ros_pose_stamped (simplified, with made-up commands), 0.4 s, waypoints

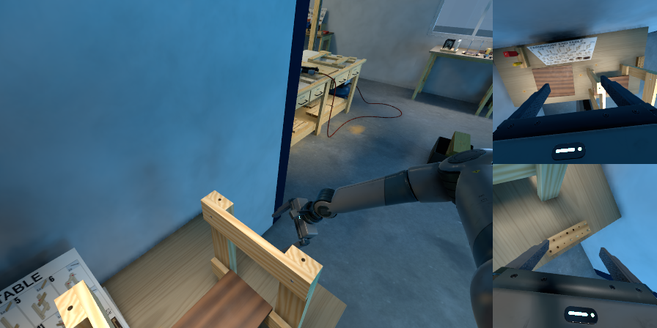R 632 -319 165, 35 37 -86, 93 -15 32, 128. L 470 399 724, 0 0 -100, 51 -86 0, 128. Base. Head -18 37. Camera 138 -26 923, 75 -24 -61, -31 -95 0
right_pose: {position: {x: 0.6316, y: -0.3188, z: 0.1652}, orientation: {x: -0.711, y: -0.651, z: -0.265, w: 0.016}}
right_gripper: {position: 0.1280}
left_pose: {position: {x: 0.4701, y: 0.3989, z: 0.7240}, orientation: {x: -0.965, y: -0.262, z: 0.000, w: 0.001}}
left_gripper: {position: 0.1280}
base: {forward: 0.0000, left: 0.0000, turn_left: 0.000}
head: {pan: -0.312, tilt: 0.654}

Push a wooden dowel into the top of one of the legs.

right_pose: {position: {x: 0.6545, y: -0.2916, z: 0.1703}, orientation: {x: -0.869, y: -0.420, z: -0.234, w: 0.113}}
left_pose: {position: {x: 0.4701, y: 0.3991, z: 0.7239}, orientation: {x: -0.965, y: -0.262, z: 0.000, w: 0.001}}
base: {forward: 0.0000, left: 0.0001, turn_left: 0.000}
head: {pan: -0.310, tilt: 0.655}
